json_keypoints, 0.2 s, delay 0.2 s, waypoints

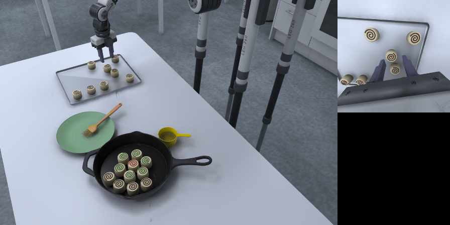R 574 -288 826, 0 0 -100, -96 -27 0, 46. Base. Camera 921 905 1590, -37 -63 -68, -87 50 0
{"arm": {"points": [573.8, -288.4, 946.1, 605.6, -279.4, 826.1, 542.1, -297.2, 826.0]}, "base": [0.0, 0.0, 0.000]}

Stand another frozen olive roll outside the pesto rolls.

{"arm": {"points": [522.7, -338.7, 945.9, 555.1, -329.6, 826.1, 491.6, -347.4, 825.7]}, "base": [0.0, -0.3, 0.000]}
